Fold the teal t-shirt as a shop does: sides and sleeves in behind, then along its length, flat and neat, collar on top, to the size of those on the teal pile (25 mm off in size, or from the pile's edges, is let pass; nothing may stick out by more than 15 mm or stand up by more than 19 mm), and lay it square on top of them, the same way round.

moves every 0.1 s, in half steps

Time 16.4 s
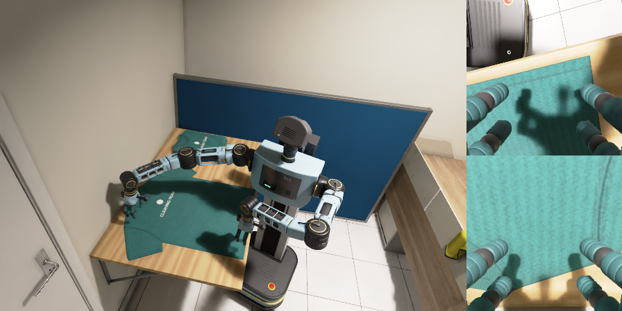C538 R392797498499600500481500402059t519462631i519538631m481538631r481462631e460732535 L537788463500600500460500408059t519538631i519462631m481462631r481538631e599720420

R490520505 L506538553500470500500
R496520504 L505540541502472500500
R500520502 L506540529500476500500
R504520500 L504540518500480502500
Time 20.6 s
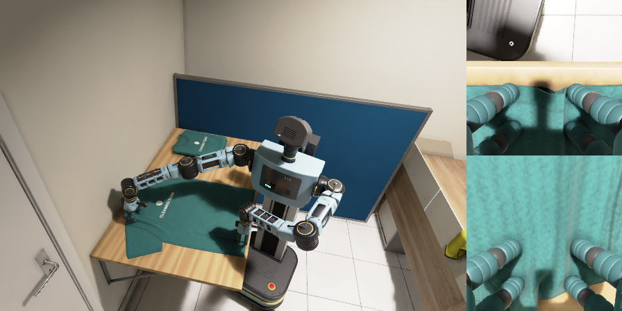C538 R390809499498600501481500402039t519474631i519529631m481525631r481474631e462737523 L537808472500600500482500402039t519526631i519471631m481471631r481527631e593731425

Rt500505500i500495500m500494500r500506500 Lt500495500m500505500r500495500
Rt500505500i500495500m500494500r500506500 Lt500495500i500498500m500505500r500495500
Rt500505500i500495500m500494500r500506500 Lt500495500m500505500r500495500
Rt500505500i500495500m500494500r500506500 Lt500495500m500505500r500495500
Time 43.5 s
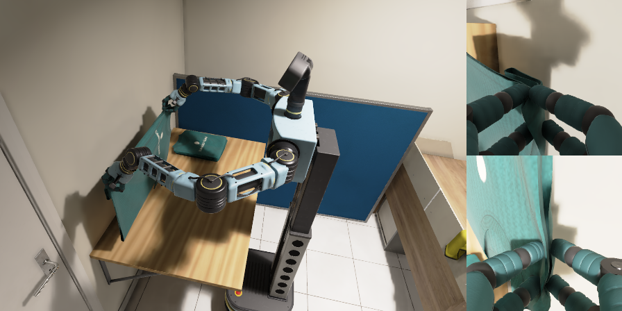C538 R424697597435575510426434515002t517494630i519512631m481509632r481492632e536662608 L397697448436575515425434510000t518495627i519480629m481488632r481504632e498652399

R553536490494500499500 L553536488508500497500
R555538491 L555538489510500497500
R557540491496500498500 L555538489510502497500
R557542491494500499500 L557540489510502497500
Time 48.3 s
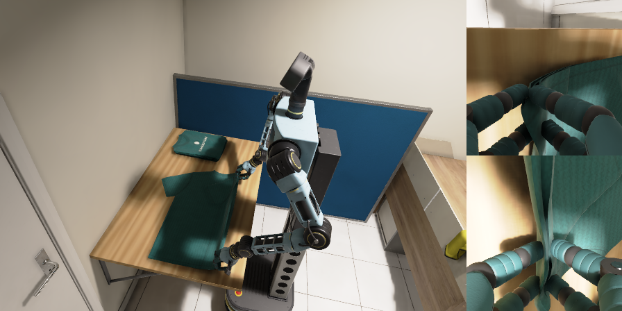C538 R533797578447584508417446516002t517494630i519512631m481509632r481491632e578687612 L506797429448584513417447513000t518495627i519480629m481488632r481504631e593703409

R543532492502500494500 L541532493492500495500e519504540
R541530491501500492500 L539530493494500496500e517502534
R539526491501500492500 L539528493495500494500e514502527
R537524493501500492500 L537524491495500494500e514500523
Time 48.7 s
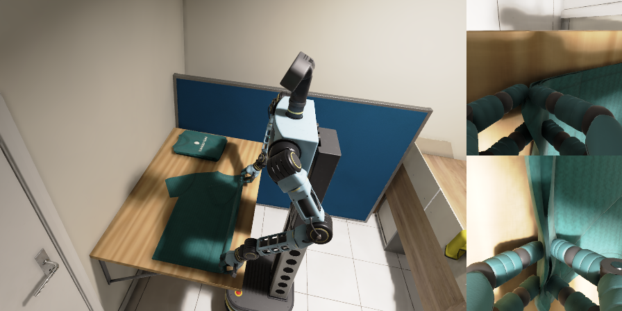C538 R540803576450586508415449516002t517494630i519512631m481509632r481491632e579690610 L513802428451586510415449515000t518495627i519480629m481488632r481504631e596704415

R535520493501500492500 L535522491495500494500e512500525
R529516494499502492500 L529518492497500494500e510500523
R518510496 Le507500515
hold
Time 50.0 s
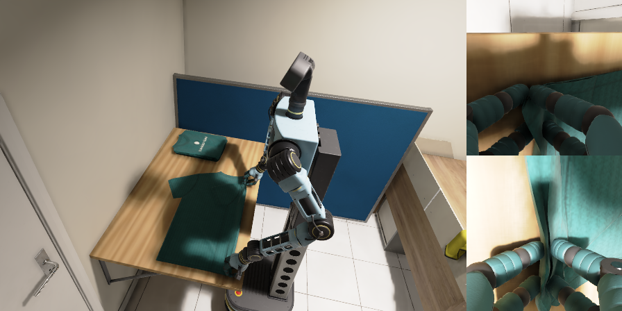C538 R545806575454588508413453516002t517494630i519512631m481509632r481491632e580692609 L518806426454588508413453516000t518495627i519480629m481488632r481504631e598704418

hold
R500500500500500500500i500459468r500542465 Lt500480484
Rt502521486i500466477m500464473r500534475 Lt500488491i500531485m500536476r500468475
Rt502503496i500487493m500487491r500512492 Lt500507500i500515496m500515492r500492492e503502508
Rt502488500i500506499m500509498r500491499 Lt500523503i500501501m500495499r500514499
R500498500t501486501i500511500m500513499r500487499 Lt500525504i500497502m500490500r500517500
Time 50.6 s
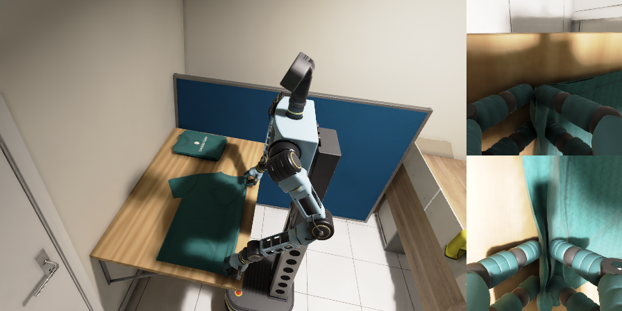C538 R545806575454588508413453516005t518490630i519511630m481510631r481490631e580692609 L518806426454588508413453516003t518504628i519485629m481489630r481507630e598704419

Rt501486501i500513501m500514500r500486500 Lt500522503i500493503m500488501r500518501
Rt500493501i500508501m500509501r500492501 Lt500508501i500495502m500492501r500510501
Rt500499500i500502500m500503500r500498500 Lt500501500m500498500r500503500
R500500498t500501500m500499500 Lt500498500r500499500
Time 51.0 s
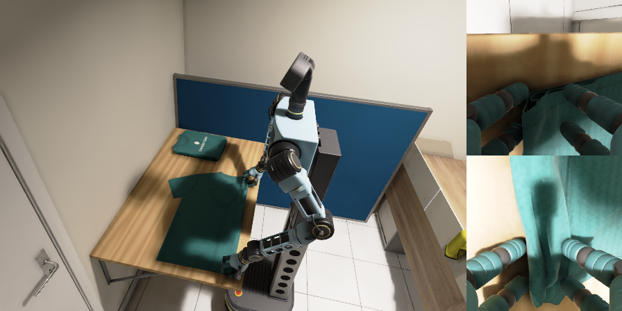C538 R545806576454588508413453516029t519477631i519522631m481522631r481478631e580692609 L518806426454588508413453516028t518523631i519479631m481478631r481523631e598704419

Rt500505499i500491498m500491498r500509498 Lt500498500
R502500498t500510497i500484495m500484495r500516495 L502500500e503500510
R502498498t500511496i500483494m500483494r500517494 Le503500514
Rt500506498i500491497m500491497r500509497
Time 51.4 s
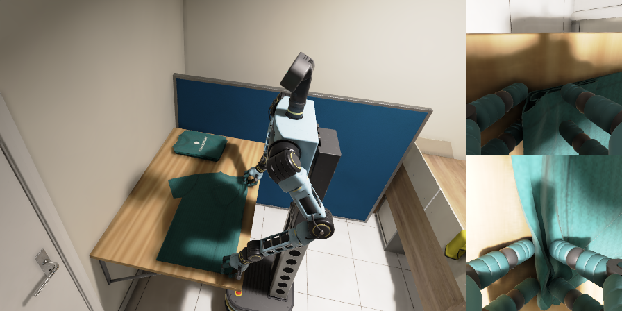C538 R545806575454588508413453516007t519486628i519509627m481510628r481490627e580692609 L518806426454588508413453516026t518521631i519479631m481479631r481521631e598704420

Rt500501501i500499501m500498501r500501501 L502498498e503500514
R502498498t500499502i500503503m500501502r500499502 Le505500514
R506496499t500499501i500504502m500502501r500498501 L504494498
R510490497t500499501i500503502m500501501r500499501 L508492499e511494513
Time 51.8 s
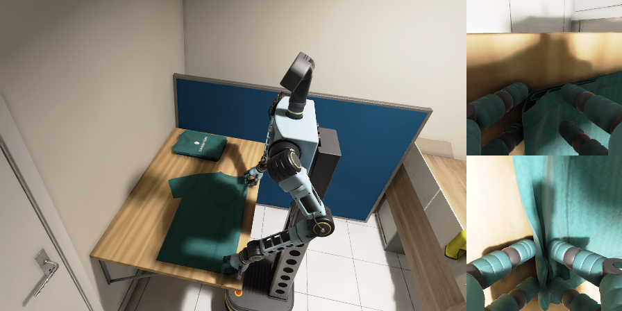C538 R546806575454588508413453516008t519486630i519510629m481511629r481489629e580691609 L519806426454588508413453516026t518521631i519479631m481479631r481521631e599704422

R514484497m500501501r500499501 L514486497e517490513
R516480495i500502501m500501501r500499501 L516482495500500498500e521486516
R518476498500500498500m500501501r500499501 L518476496e523484516
R518474496500500496500t500495501i500507501m500507501r500493501 L518472496500500496500e523482518
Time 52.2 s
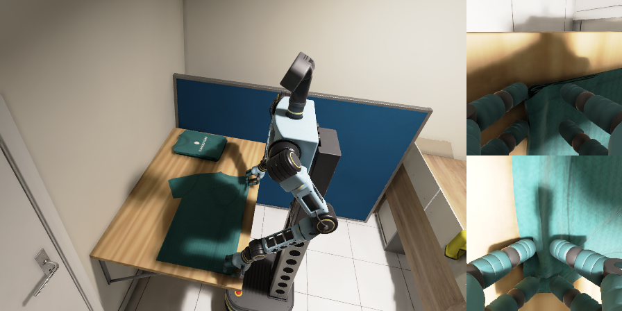C538 R549802575454588508413453516011t519485630i519512630m481512630r481488630e581689610 L521803426455589508413454516026t518521631i519479631m481479631r481521631e602702425

R518470496499500492500t500493501i500509501m500509501r500491501 L518468496499498494500e524482528
R516466495499498490500 L518466496499500490500e522484528
R514462497497500488500t500497500r500496500 L514464495497500488500e518486526
R508460497497500486500 L510462497497500486500
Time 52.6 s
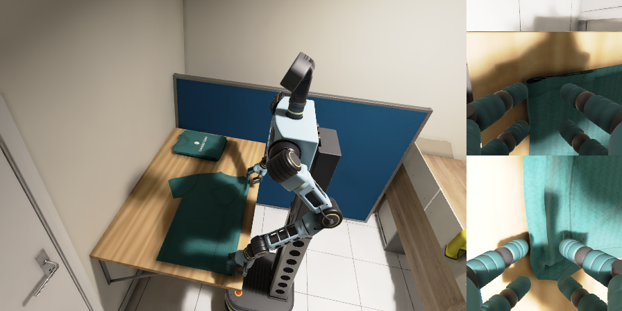C538 R552797574459591507411458516026t519479631i519521631m481520631r481479631e582684613 L525797425459591508411458516026t518521631i519479631m481479631r481521631e606699429

R502460498497500486500 L502462498497500486500
R496460500499500486500 L496462500497500486500
R490462501499500488500 L490464501499500488500
R486466501499500490500 L486466501499500490500
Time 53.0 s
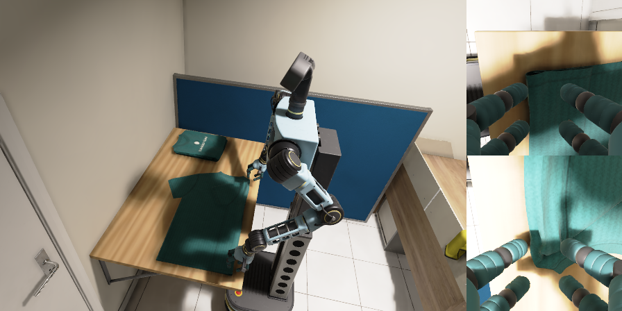C538 R552790574467594506407466517027t519479631i519521631m481521631r481479631e582678616 L525790425467594506407466517026t518521631i519479631m481479631r481521631e607698432

R484470503499500492500 L484472501499500492500e492510523
R482472502499500492500 L486478501499500494500e489512539
R486480501 Le491510539
L496494502500500498500
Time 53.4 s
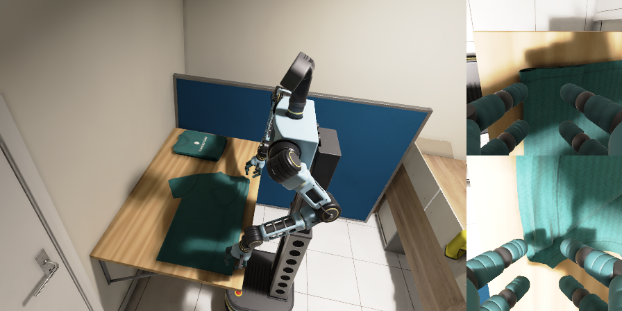C538 R549785575471596506406471517027t519479631i519521631m481521631r481479631e581674617 L523786425470595505406470517026t518521631i519479631m481479631r481521631e606700436

hold
hold
hold
hold
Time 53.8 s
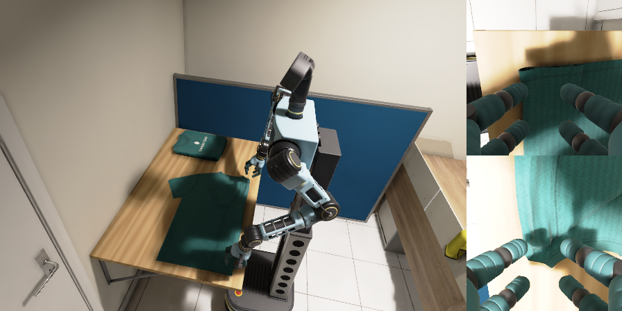C538 R549785575472596505406471517027t519479631i519521631m481521631r481479631e581674618 L523786426471596505406470517026t518521631i519479631m481479631r481521631e605700438

R486498497498498496500t500495500i500505500m500505500r500495500 L496500498504500496500t500505500i500496500m500496500r500504500
R470498493499496492500t500493500i500507500m500507500r500493500 L494500499510500495500t500507500i500493500m500493500r500507500
R453496492499496488500i500506500 L488500501515500491500
R445496489499494486500 L482498500519500490500
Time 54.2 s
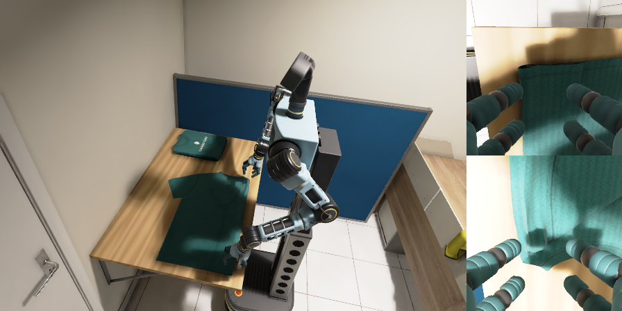C538 R545785574475597504405475516038t519473631i519527631m481526631r481474631e580674618 L522786426473596510405472516037t518527631i519473632m481473631r481527631e604701435

R435494490497494484500 L474498502521502488500
R427494488498492482500 L468496503523502486500
R421494487496492480500 L459496507523502486500
R415494485496490480500 L451496508521502486500
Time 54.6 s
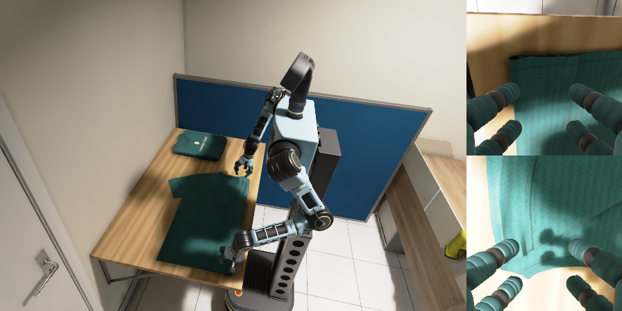C538 R534784573485599502402485512040t519472631i519528631m481528631r481472631e574677617 L517785427481596522403477513040t518528631i519472632m481472631r481528631e598707429

R411494486498488482500 L435496513513502487500
R407494484499486488500 L420494517505502486500
R405496486499484492500e436524478 L404494522501502488500
R403496486500484496500 L389494527499504488500e385536454
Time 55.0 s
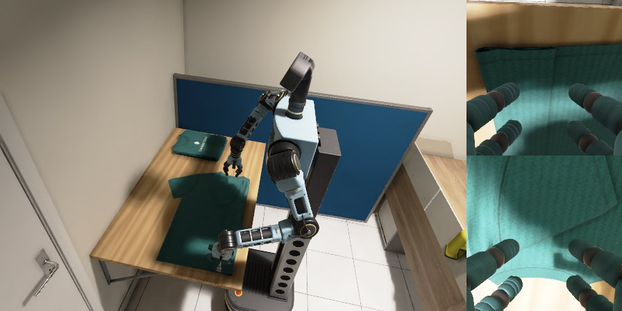C538 R518784570494600500400494504041t519472631i519528631m481528631r481472631e564682613 L504785430489595528402484513040t518528631i519472632m481472631r481528631e584714425

R403496488500482496500 L383494526497504488500e371524431
R403494486500482496500 L384494524495504488500e365514432
R403494486500482498500 L388494523489502491500e370504451
R407494486500484498500 L394492523484500495500e376496467
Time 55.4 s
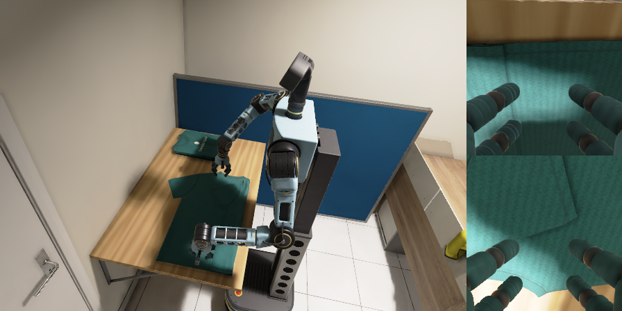C538 R501783568497600500400497494041t519472631i519528631m481528631r481472631e552686608 L484784435497597526402492516040t518528631i519472632m481472631r481528631e561718415

R411496488500484498500 L400492524480500498500e382488476
R414496491500484498500 L406492522478500498500e383482486
R418498491500484498500 L412494521478502498500e386476494
R422496491500486498500 L416494519480502498500e391472503
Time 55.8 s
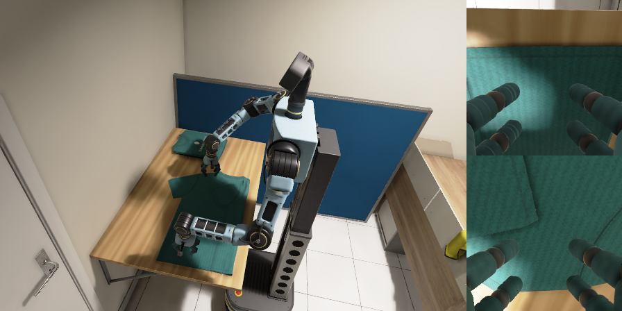C538 R486783566499600499401499484041t519472631i519528631m481528631r481472631e542688601 L467783439499599513402497517040t518528631i519472632m481472631r481528631e541715412

R428496492502486498500 L424496516482500500500e403470512
R438496493502488500500 L431496514484500501500e412470519
R446498493500490500500 L441494511486500501500e424470520
R458498496500492500500 L453494510490500499500e436472521
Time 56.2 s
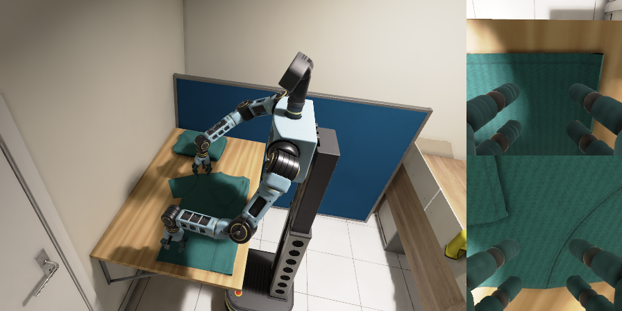C538 R474783565500600500403500477041t519472631i519528631m481528631r481472631e534689594 L455783441500600503402499518040t518528631i519472632m481472631r481528631e525710415

R474498498 L471494506494500499500e457480514
R488498499
L498498502
hold
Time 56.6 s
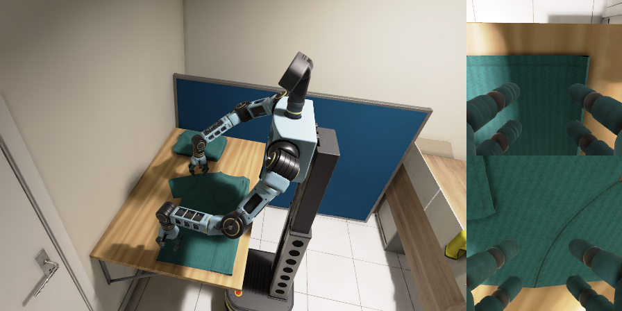C538 R470783564500600500403500475041t519472631i519528631m481528631r481472631e532689591 L450783442500600500402500518040t518528631i519472632m481472631r481528631e520708416

hold
hold
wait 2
R504498500 L504498500
hold
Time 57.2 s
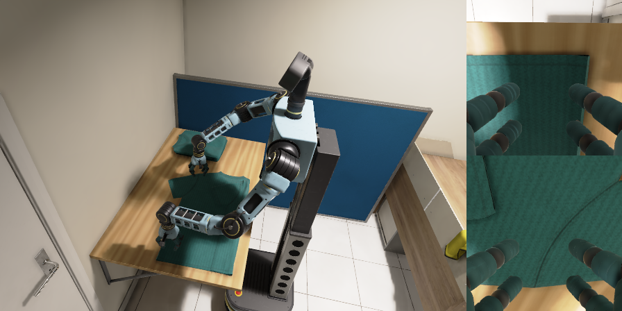C538 R470783564500600500403500475041t519472631i519528631m481528631r481472631e532690591 L451783442500600500402500518040t518528631i519472632m481472631r481528631e520708416

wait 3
L502498500
hold
Re498504500 Le498506500
hold
Re499510506 Le498514496
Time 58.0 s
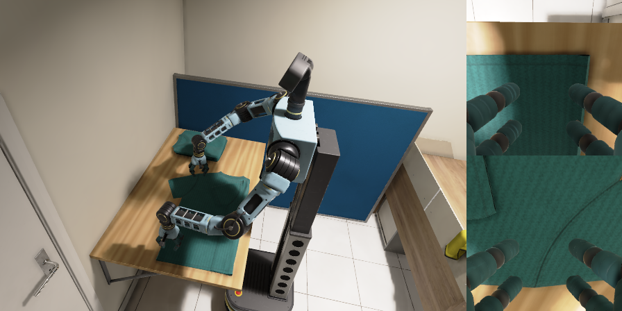C538 R470783564500600500403500475041t519472631i519528631m481528631r481472631e532690591 L451783442500600500402500518040t518528631i519472632m481472631r481528631e521708416

Re501512508 Le499516494
R502498500e501516510 L502498500e499522494
Re501516510 Le499524494
Re501518510 Le499526494
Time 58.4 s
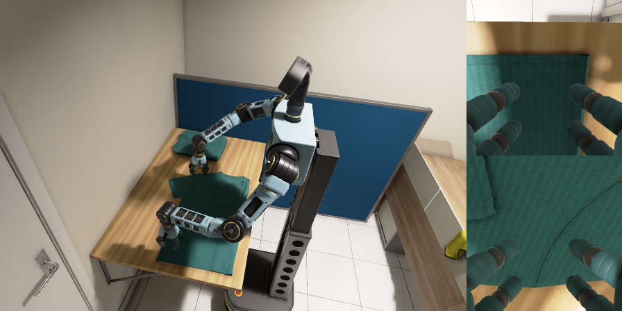C538 R471783564500600500403500475041t519472631i519528631m481528631r481472631e533692593 L451783442500600500402500518040t518528631i519472632m481472631r481528631e521712414

Re501520512 Le499528492
Re501522512 Le497530492
Re501524514 Le497534492
Re501526514 Le497536492
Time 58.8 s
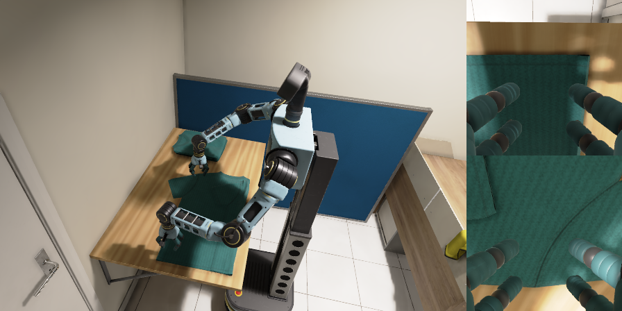C538 R470782564500600500403500475041t519472631i519528631m481528631r481472631e533696596 L451783442500600500402500518040t518528631i519472632m481472631r481528631e521717412

Re501528514 Le497538490
Re501528514 Le495540492
Re501530514 Le495542492
Re501532514 L502496500e493544491
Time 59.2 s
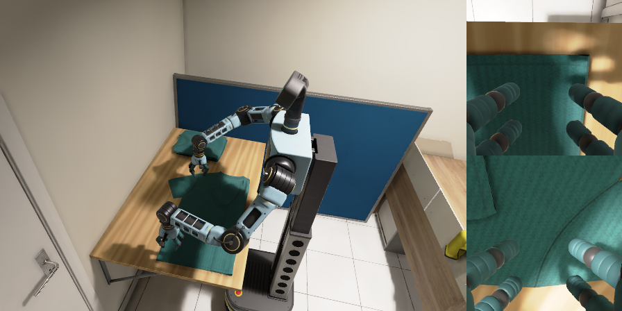C538 R470782564500600500403500475041t519472631i519528631m481528631r481472631e534700599 L451783442500600500402500518040t518528631i519472632m481472631r481528631e521724410

R502498500e501534514 Le491544491
Re501536512 Le491546493
Re501536512 Le490546495
Re501536510 Le488544497
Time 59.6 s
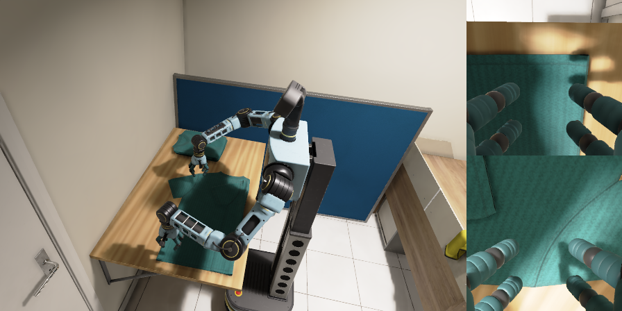C538 R470782565500600500403500475041t519472631i519528631m481528631r481472631e535706602 L451782442500600500402500518040t518528631i519472632m481472631r481528631e520732409

Re499534508 Le488542497
Re499534508 Le488540497
Re499534508 Le488540497
Re498534506 L502500500e486540499
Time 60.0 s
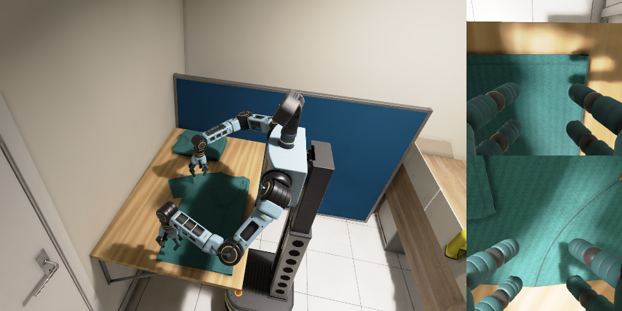C538 R470782564500600500403500475041t519472631i519528631m481528631r481472631e535712604 L451782442500600500402500518040t518528631i519472632m481472631r481528631e519739407

Re498534506 Le486540499
Re498534506 Le486540501
Re498534506 Le486540501
Re498534504 Le484540503
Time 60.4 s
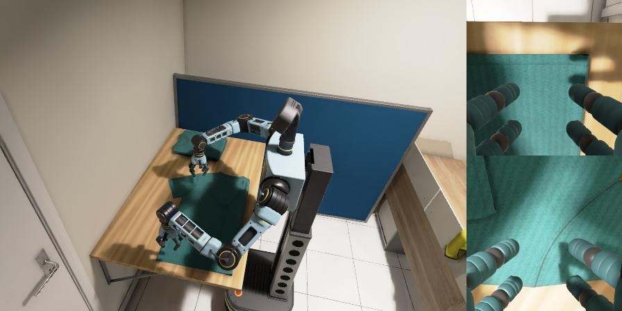C538 R470782564500600500403500475041t519472631i519528631m481528631r481472631e535717605 L451782442500600500402500518040t518528631i519472632m481472631r481528631e517746407

Re496534504 Le484540503
Re496536504 Le482538500
Re496536504 Le481532492
Re496536502 Le477522484
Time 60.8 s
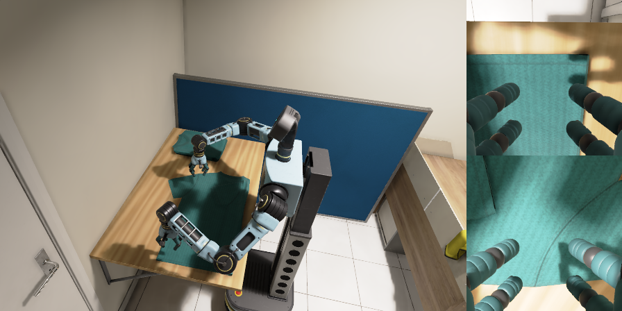C538 R470782565500600500403500475041t519472631i519528631m481528631r481472631e535723606 L451782442500600500402500518040t518528631i519472632m481472631r481528631e514753407

Re496536502 Le476514478
Re494536499 L502500500e476512478
R502500498e494536499 Le478512480
Re494532499 L502500498500500500500e481508482
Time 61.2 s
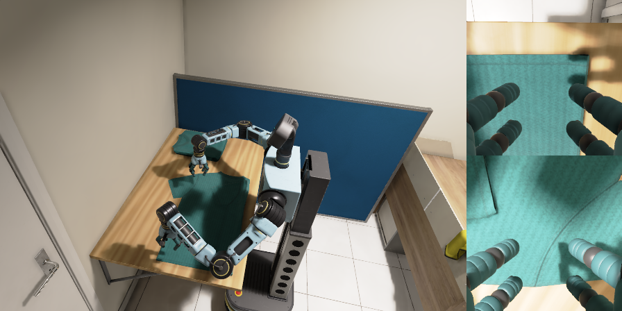C538 R470782564500600500403500475041t519472631i519528631m481528631r481472631e535729607 L451782442500600500402500518040t518528631i519472632m481472631r481528631e510755403

Re494528499 L502500498e483506485
Re494524498 Le487504487
Re494522498 Le487504489
hold
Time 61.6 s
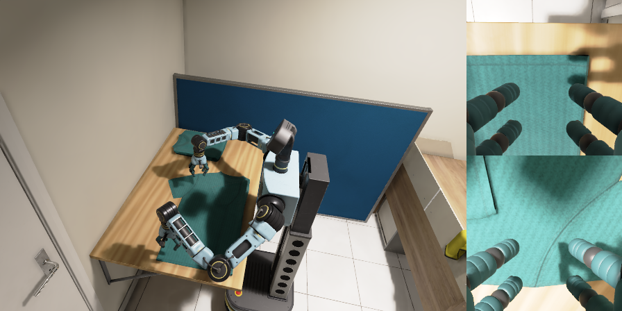C538 R471782564500600500403500475041t519472631i519528631m481528631r481472631e534734607 L451782442500600500402500518040t518528631i519472632m481472631r481528631e508756400

Re496516498 Le491502493
L502500500
R502502500e496514498 Le492502495
Re496510498
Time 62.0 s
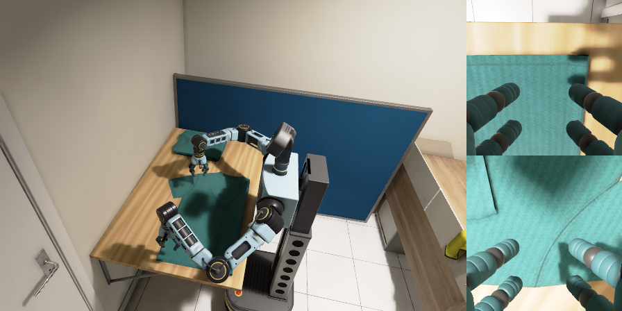C538 R471782564500600500403500475041t519472631i519528631m481528631r481472631e534736607 L451782442500600500402500518040t518528631i519472632m481472631r481528631e507756399

hold
hold
hold
R490502499500498500500 L498506502
